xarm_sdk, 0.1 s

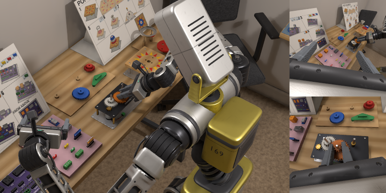R 410 -51 934, 72 26 -65, 34 -94 0, 21. L 380 355 1147, 55 -75 -36, -82 -57 -6, 110. Base. Camera -392 998 2235, 39 -59 -70, -80 -59 5
right.set_servo_cartesian([410.2, -51.1, 934.0, 179.9, -49.6, 20.1])
right.set_gripper_position(165)
left.set_servo_cartesian([379.8, 355.4, 1147.1, -171.0, -68.3, -63.3])
left.set_gripper_position(850)
base.move(0.0, 0.0, 0.0)

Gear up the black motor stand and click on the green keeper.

right.set_servo_cartesian([410.2, -51.2, 933.4, 180.0, -49.5, 20.1])
right.set_gripper_position(280)
left.set_servo_cartesian([379.9, 355.4, 1147.4, -171.0, -68.4, -63.3])
base.move(-0.2, 0.0, 0.0)
